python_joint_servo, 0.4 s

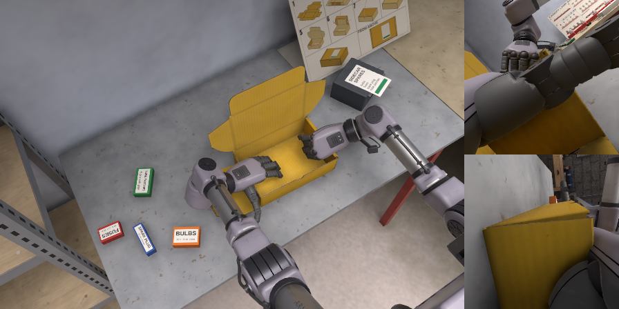R joints 12 1 86 59 -71 -122, 554 -108 23, 66 28 -69, -23 96 17, 25, tips 15 -10 122, 20 34 109, 5 25 101, -9 20 95, -29 51 107. L joints 35 -3 45 63 -85 -100, 536 38 -3, 1 -47 -88, 5 88 -47, 78, tips 118 4 20, 24 -91 126, 5 -88 125, -14 -84 122, -37 -92 108. Torso joints 519. Base. Camera 115 309 1028, 46 -20 -86, -52 -85 -8
right.servo_j([0.205, 0.017, 1.500, 1.032, -1.239, -2.132])
right.gripper.move(0.025)
right.move_thumb(0.015, -0.010, 0.122)
right.move_index(0.020, 0.034, 0.109)
right.move_middle(0.005, 0.025, 0.101)
right.move_ring(-0.009, 0.020, 0.095)
right.move_little(-0.029, 0.051, 0.107)
left.servo_j([0.612, -0.049, 0.785, 1.101, -1.490, -1.751])
left.gripper.move(0.078)
left.move_thumb(0.118, 0.004, 0.020)
left.move_index(0.024, -0.091, 0.126)
left.move_middle(0.005, -0.088, 0.125)
left.move_ring(-0.014, -0.084, 0.122)
left.move_little(-0.037, -0.092, 0.108)
torso.move(0.519)
base.move(0.000, 0.000, 0.000)

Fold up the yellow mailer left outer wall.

right.servo_j([0.185, 0.030, 1.472, 1.100, -1.193, -2.212])
right.gripper.move(0.023)
right.move_thumb(0.015, -0.009, 0.122)
right.move_middle(0.005, 0.026, 0.101)
right.move_ring(-0.009, 0.014, 0.087)
right.move_little(-0.029, 0.052, 0.108)
left.servo_j([0.552, -0.042, 0.978, 1.127, -1.586, -1.599])
left.gripper.move(0.086)
left.move_thumb(0.115, 0.013, 0.038)
left.move_index(0.025, -0.091, 0.126)
left.move_middle(0.005, -0.087, 0.125)
left.move_little(-0.038, -0.092, 0.108)
torso.move(0.518)
